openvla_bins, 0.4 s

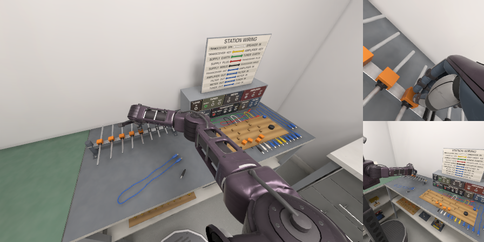R -237 42 693, 0 74 67, -38 -62 69, 0, tips 13 33 105, 20 45 105, 5 43 106, -8 34 56, -18 33 50. Base. Head -28 42. Camera 1453, 0 -74 -67

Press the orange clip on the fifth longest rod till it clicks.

129 134 133 128 128 128 0 129 135 125 127 126 127 127 124 126 128 128 126 128 128 127 128 128 128 128 128
